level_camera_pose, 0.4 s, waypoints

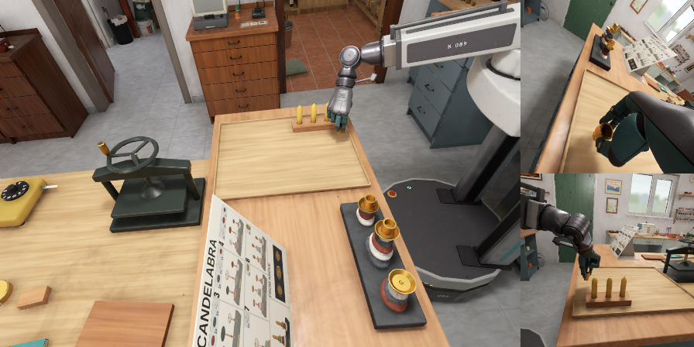R 237 656 839, 0 100 1, -38 1 -93, 19, tips 15 29 121, 25 64 123, 5 63 123, -8 29 70, -17 30 61. Base. Camera 1532, -7 72 69, 100 9 0
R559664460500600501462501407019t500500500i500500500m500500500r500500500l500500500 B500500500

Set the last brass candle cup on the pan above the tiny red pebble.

R557653438500600500471500404005t502518494i498490497m501490496r500499495l500501497
